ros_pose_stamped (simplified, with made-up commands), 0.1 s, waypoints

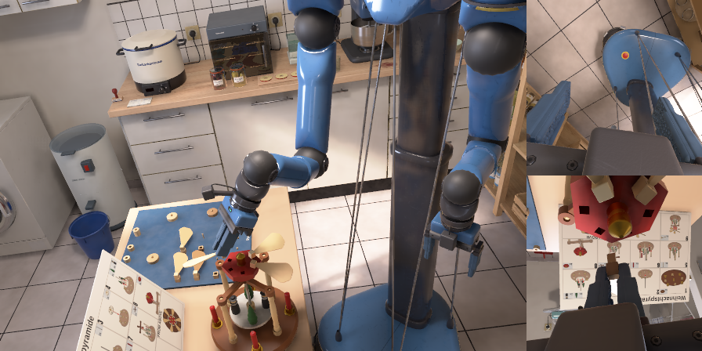R 576 -169 295, 52 -26 -82, 42 91 -3, 12. L 220 235 175, 0 0 -100, 0 -100 0, 94. Base. Camera 1005 470 1008, -56 -60 -57, -65 75 -14
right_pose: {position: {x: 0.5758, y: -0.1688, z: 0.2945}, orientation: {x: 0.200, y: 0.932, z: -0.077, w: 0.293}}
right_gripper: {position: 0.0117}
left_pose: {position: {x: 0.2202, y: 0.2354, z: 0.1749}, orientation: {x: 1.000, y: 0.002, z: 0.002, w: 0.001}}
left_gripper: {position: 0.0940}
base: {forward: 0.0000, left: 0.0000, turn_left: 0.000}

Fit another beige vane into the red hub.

right_pose: {position: {x: 0.5839, y: -0.1551, z: 0.2845}, orientation: {x: 0.135, y: 0.942, z: -0.057, w: 0.301}}
right_gripper: {position: 0.0000}
left_pose: {position: {x: 0.2203, y: 0.2353, z: 0.1747}, orientation: {x: 1.000, y: 0.002, z: 0.002, w: 0.001}}
base: {forward: -0.0001, left: 0.0000, turn_left: 0.001}
